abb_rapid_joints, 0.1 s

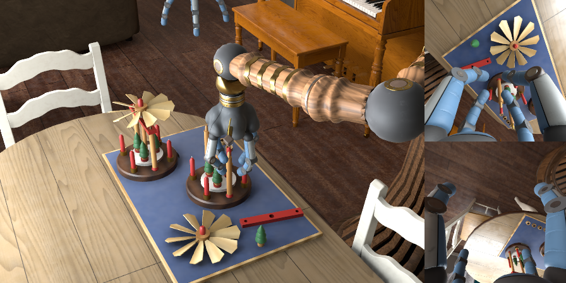R joints 67 85 -81 94 85 -99 -64, 684 -493 311, 0 0 -100, 0 100 0, 195, tips 0 -110 179, 109 0 179, 0 109 179, -109 0 179. L joints 55 89 -97 113 86 -83 -87, 628 257 223, 0 -1 -100, 82 57 0, 44, tips 0 32 179, 31 0 179, 1 -32 179, -32 0 178. Torso joints 334. Camera 733 1381 1055, -4 -83 -56, -100 7 -3
T_ROB_R: MoveAbsJ [66.7,84.7,-81.2,93.6,85.2,-98.9,-63.9], vmax, fine, tool0;
T_ROB_R: g_MoveTo 195.4;
T_ROB_R: Set_thumb [0.0,-109.6,178.9];
T_ROB_R: Set_index [109.4,0.0,179.0];
T_ROB_R: Set_middle [0.0,109.4,179.0];
T_ROB_R: Set_ring [-109.4,0.0,179.0];
T_ROB_L: MoveAbsJ [55.4,88.9,-97.2,112.9,86.1,-83.1,-87.2], vmax, fine, tool0;
T_ROB_L: g_MoveTo 44.0;
T_ROB_L: Set_thumb [0.0,32.0,178.6];
T_ROB_L: Set_index [31.4,0.2,178.7];
T_ROB_L: Set_middle [0.5,-31.6,178.7];
T_ROB_L: Set_ring [-31.7,0.2,178.5];
Set_torso [334.5];

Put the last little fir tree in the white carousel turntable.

T_ROB_R: MoveAbsJ [66.8,84.2,-81.8,93.6,84.6,-98.4,-64.0], vmax, fine, tool0;
T_ROB_L: MoveAbsJ [61.4,86.5,-100.3,116.3,82.3,-81.7,-80.8], vmax, fine, tool0;
T_ROB_L: g_MoveTo 44.3;
T_ROB_L: Set_thumb [0.0,32.5,178.4];
T_ROB_L: Set_index [31.5,0.2,178.7];
T_ROB_L: Set_middle [0.5,-31.7,178.7];
T_ROB_L: Set_ring [-31.8,0.2,178.4];
Set_torso [342.3];
